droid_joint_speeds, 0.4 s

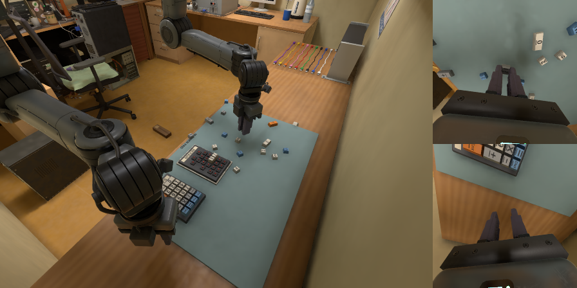R joints -14 2 -1 108 19 -95 43, 348 -271 100, 0 0 -100, 87 49 0, 28. L joints -12 2 -4 101 -41 -89 -74, 335 176 64, 0 0 -100, 87 -49 0, 16. Torso joints 626. Base. Camera 526 -348 537, -35 61 -71, 85 52 2

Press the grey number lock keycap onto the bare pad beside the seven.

[0.00, 0.00, 0.00, 0.00, 0.00, 0.00, 0.00, 0.70, 0.03, 0.09, -0.60, 0.01, 1.01, -0.03, 1.47, 0.89, 0.000, 0.000, 0.000, 0.000]
